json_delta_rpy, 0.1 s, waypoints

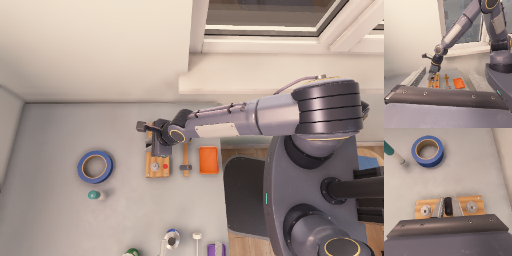R 607 -41 62, 51 10 -85, 20 -98 0, 18. L 428 207 260, 9 -99 -7, -98 -8 -18, 110. Camera 473 124 762, 0 -34 -94, -98 -17 6

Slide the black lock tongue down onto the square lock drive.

{"right": {"position": {"x": -0.1, "y": 1.4, "z": -1.9}, "rotation": {"roll": 0.1, "pitch": 0.0, "yaw": 0.1}, "grip": 0.00}, "left": {"position": {"x": -0.2, "y": -0.7, "z": -0.1}, "rotation": {"roll": 0.1, "pitch": -0.1, "yaw": 0.0}}}
